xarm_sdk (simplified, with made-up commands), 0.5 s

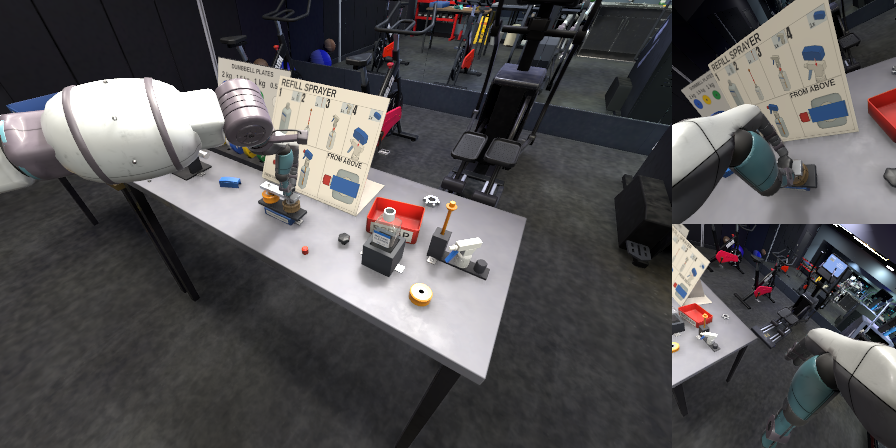R 479 -459 1271, 0 0 -100, 100 -1 0, 119, tips 21 -14 152, 30 130 154, 6 130 155. L 776 289 963, 1 -1 -100, -99 -13 0, 9, tips 22 -37 152, 24 -79 155, 9 -55 79. Base. Head 15 42. Camera 224 21 1374, 72 19 -67, 26 -97 0
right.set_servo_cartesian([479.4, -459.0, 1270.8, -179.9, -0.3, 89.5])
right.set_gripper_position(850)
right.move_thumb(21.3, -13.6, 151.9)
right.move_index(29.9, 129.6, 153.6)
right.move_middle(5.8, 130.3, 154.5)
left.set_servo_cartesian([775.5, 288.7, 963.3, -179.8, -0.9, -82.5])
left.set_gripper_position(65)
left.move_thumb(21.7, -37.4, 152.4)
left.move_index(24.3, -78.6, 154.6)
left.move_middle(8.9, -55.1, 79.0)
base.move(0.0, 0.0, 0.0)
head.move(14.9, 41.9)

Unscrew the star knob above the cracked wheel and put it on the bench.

right.set_servo_cartesian([479.5, -458.6, 1271.1, -179.9, -0.3, 89.5])
right.move_thumb(21.2, -13.5, 151.9)
right.move_index(30.0, 129.5, 153.6)
left.set_servo_cartesian([774.1, 288.8, 965.6, -179.6, -0.6, -36.4])
left.set_gripper_position(0)
left.move_thumb(23.5, -57.8, 146.5)
left.move_index(27.3, -56.6, 146.6)
left.move_middle(8.9, -56.2, 78.7)
head.move(15.0, 41.9)
